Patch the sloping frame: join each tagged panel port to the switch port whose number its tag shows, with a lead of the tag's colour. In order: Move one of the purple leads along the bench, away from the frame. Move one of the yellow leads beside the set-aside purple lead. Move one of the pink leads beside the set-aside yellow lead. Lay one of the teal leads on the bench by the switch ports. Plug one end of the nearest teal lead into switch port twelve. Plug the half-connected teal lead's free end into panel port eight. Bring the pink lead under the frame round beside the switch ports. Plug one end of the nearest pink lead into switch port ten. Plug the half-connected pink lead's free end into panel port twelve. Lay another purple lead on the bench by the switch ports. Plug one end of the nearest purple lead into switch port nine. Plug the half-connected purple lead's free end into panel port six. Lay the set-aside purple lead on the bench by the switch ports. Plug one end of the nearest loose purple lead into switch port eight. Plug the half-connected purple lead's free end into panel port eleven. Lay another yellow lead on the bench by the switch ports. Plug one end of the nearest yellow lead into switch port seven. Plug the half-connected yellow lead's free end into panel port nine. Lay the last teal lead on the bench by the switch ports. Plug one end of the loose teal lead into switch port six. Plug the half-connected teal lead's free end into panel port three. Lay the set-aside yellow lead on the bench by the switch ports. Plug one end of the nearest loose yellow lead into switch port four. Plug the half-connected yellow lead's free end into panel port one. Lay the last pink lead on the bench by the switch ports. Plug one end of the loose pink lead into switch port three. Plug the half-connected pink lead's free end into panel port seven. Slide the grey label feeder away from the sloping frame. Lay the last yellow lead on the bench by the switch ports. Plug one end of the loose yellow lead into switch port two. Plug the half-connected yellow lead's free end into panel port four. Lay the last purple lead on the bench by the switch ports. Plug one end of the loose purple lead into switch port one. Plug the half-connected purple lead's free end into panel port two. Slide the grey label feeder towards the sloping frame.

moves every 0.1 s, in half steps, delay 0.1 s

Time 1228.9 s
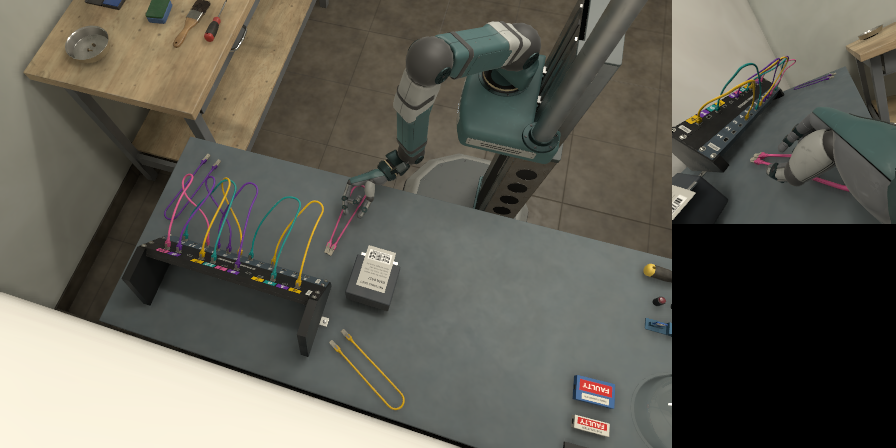C568 R497800379473536411404502530012t516528625i516566626m506543574e539695419

B522500500
hold
hold
hold
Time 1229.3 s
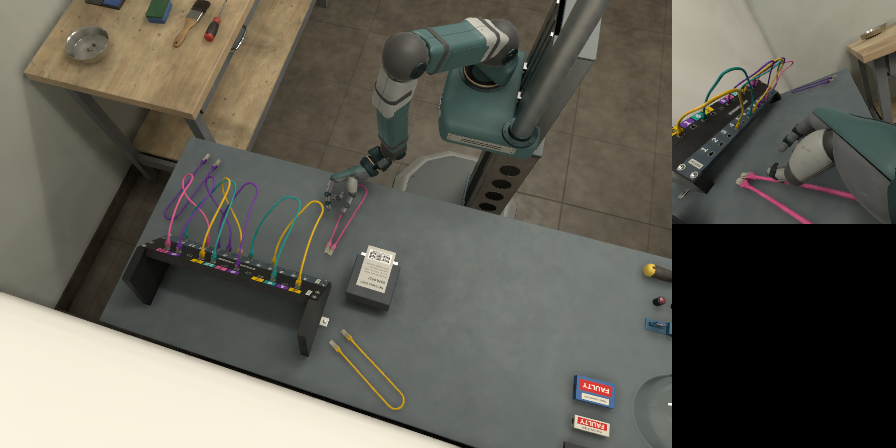C568 R487800382473536411404502529012t516528625i516566626m506543574e529696422

R498502490500498500500 B501500500
R490506478
R489508468500496500500
R489508463500494500500
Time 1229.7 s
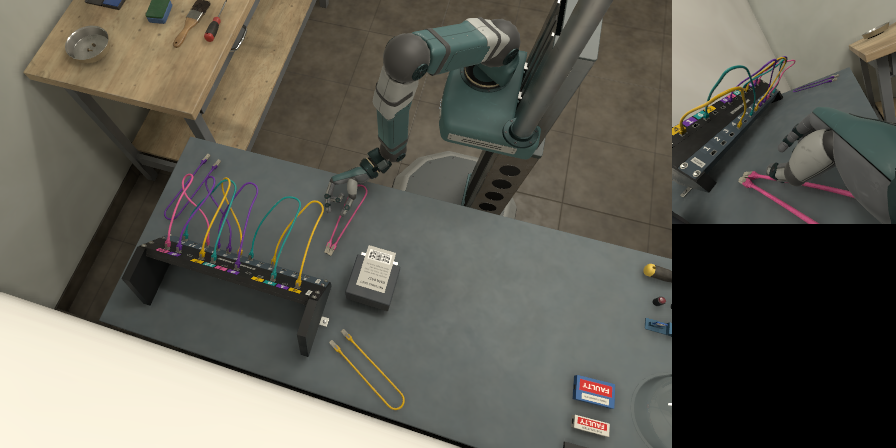C568 R486801380474536410404502528012t516528625i516566626m506543574e530696421

R490506465
R490506474500496500500
R496504486
hold
